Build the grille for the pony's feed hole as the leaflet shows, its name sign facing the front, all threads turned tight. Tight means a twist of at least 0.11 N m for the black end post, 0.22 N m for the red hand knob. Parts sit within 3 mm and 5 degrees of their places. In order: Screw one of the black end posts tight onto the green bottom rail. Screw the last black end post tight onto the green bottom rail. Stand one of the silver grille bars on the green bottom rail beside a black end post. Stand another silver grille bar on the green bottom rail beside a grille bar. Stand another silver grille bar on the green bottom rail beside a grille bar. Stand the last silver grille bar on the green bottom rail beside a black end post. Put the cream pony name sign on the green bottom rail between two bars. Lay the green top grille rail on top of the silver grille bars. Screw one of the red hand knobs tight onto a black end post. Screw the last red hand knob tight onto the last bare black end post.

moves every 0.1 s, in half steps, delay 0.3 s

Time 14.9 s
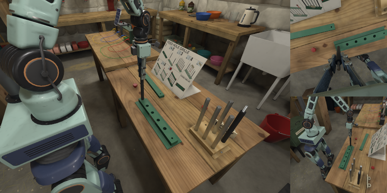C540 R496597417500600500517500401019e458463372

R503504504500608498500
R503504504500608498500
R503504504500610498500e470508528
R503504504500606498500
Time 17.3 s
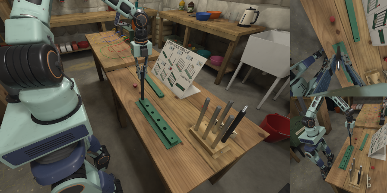C540 R496598417499600500599501517019e423483401

R503500504498608498500
R503498504500606498500e479538519
R503498504500600498500
R501498504500564498500
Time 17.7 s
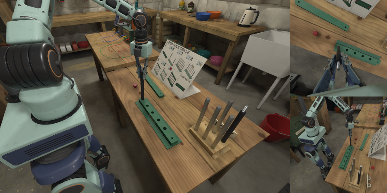C540 R496598417499600500580500440019e418490406

hold
hold
R501498504500502498500
hold
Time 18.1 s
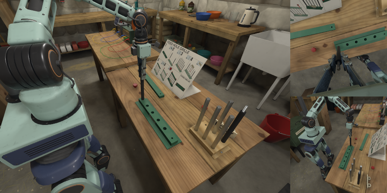C540 R496598417499600500544500410019e415495408

hold
R501500504500500500515
hold
hold
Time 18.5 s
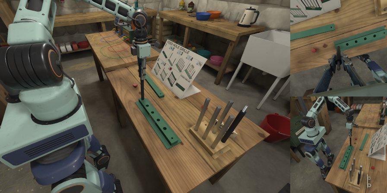C540 R496598417500600500543500410019e415495408

hold
R500500500500492500500
R500500500500454500500
R500500500500412500500e512474487
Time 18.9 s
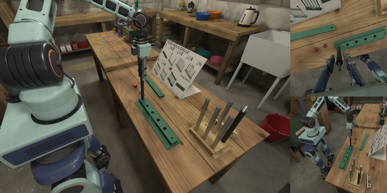C540 R496598418500600500544500410034e415495409

R500498498500392500500
R500500500500390500500e519466480
R500500500500390500500
R500500500500386500500e523466479
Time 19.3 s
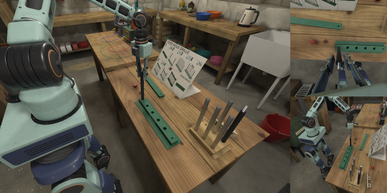C540 R496598418500600500584500446034e418490406

R500500500500388500500
R500500498500390500500
R500500500500388502500e528468473
R500500500500390502500
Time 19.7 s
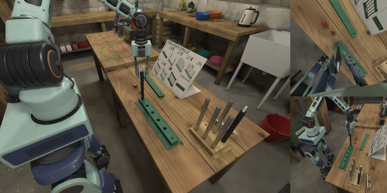C540 R496598418500600500597500526034e423483401

R500500500500388500500
R500498500500388500500e528472473
R500498500500390500500
R500500500500388500500
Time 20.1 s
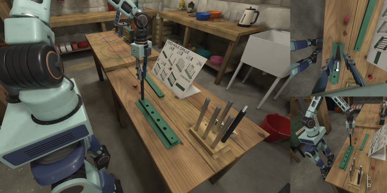C540 R496598418500600500545500589034e430475395

R500500498500390502500e531480476
R500500500500390502500
R500500502500388500500
R500500500500390500500e528484475
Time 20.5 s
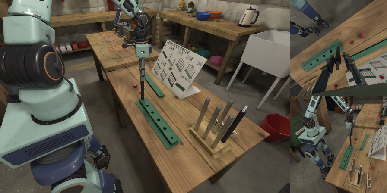C540 R496598418500600500454500589034e436470390

R500500498500390502500
R500500500500388502500
R500500500500388500500e527490477
R500500500502388500500
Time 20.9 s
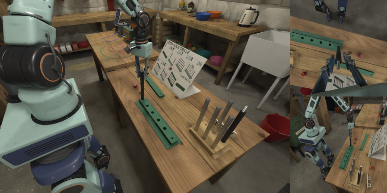C540 R496598418500600500403500526034e443467384

R500500500500390500500
R500500498500390500500e525494481
R500500500500388500500
R500500500500388502500
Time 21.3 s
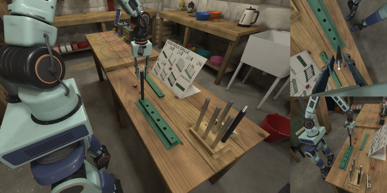C540 R496598418500600500416500446034e449465379

R500500500500388502500
R500500500500388500500e522498483
R498500500500388500500
R498500500500396502500
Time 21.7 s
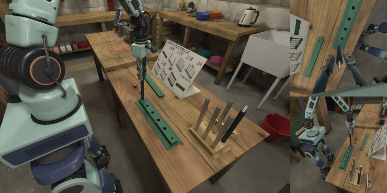C540 R496598418500600500474500403034e455464375

R502500500502428502500
R502500500502464500500
R500500500500488500500
hold
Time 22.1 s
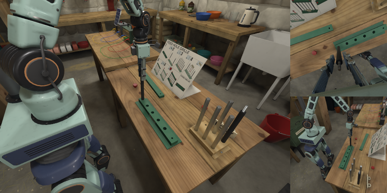C540 R496598418500600500546500411034e460463371

R500500500500500500500
R500500500500500500466
hold
hold
